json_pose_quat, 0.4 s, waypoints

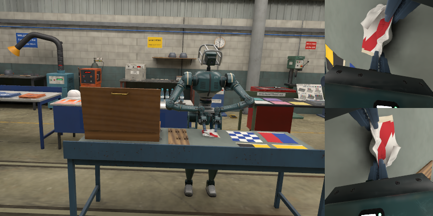R 347 -55 20, 55 13 -82, 83 -2 56, 4. L 354 40 21, 56 -16 -81, -82 1 -57, 4. Base. Camera 2491 -476 663, -98 1 -20, 0 100 3
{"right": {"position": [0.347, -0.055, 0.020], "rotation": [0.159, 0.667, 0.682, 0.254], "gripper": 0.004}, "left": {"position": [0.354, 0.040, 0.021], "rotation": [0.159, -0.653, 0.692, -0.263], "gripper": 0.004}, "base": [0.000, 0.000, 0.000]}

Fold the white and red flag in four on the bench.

{"right": {"position": [0.340, -0.055, 0.015], "rotation": [0.156, 0.668, 0.683, 0.251], "gripper": 0.000}, "left": {"position": [0.349, 0.040, 0.017], "rotation": [0.160, -0.653, 0.693, -0.261], "gripper": 0.000}}
